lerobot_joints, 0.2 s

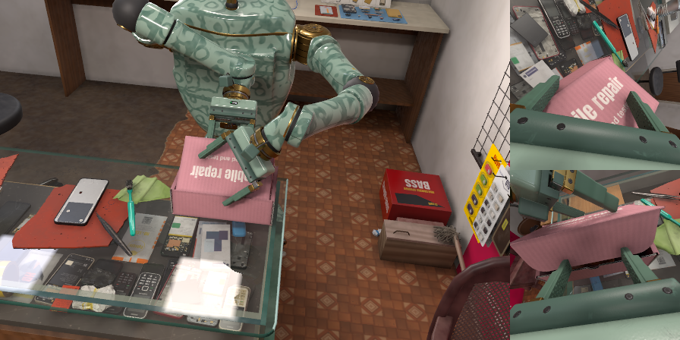R joints 136 -3 -112 109 -151 96 90, 559 63 104, 80 1 -60, 1 -100 0, 80. L joints 104 29 -78 68 -84 77 -24, 675 57 99, 6 -73 -68, -60 -57 55, 108. Torso joints 151. Base. Camera 1416 197 661, -81 -6 -58, -12 99 6
{"right_j1.pos": 136.0, "right_j2.pos": -3.4, "right_j3.pos": -112.1, "right_j4.pos": 108.6, "right_j5.pos": -150.8, "right_j6.pos": 96.4, "right_j7.pos": 89.9, "right_grip.pos": 73, "left_j1.pos": 103.9, "left_j2.pos": 28.5, "left_j3.pos": -78.3, "left_j4.pos": 68.4, "left_j5.pos": -83.9, "left_j6.pos": 77.2, "left_j7.pos": -24.1, "left_grip.pos": 98, "t1.pos": 150.8, "forward.pos": 0.0, "left.pos": 0.0, "turn_left.pos": 0.0}

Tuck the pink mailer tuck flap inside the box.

{"right_j1.pos": 136.0, "right_j2.pos": -3.7, "right_j3.pos": -113.2, "right_j4.pos": 107.4, "right_j5.pos": -150.6, "right_j6.pos": 95.0, "right_j7.pos": 90.5, "right_grip.pos": 73, "left_j1.pos": 103.5, "left_j2.pos": 29.6, "left_j3.pos": -78.5, "left_j4.pos": 71.0, "left_j5.pos": -85.1, "left_j6.pos": 75.3, "left_j7.pos": -22.8, "left_grip.pos": 98, "t1.pos": 150.6, "forward.pos": 0.0, "left.pos": 0.0, "turn_left.pos": 0.0}
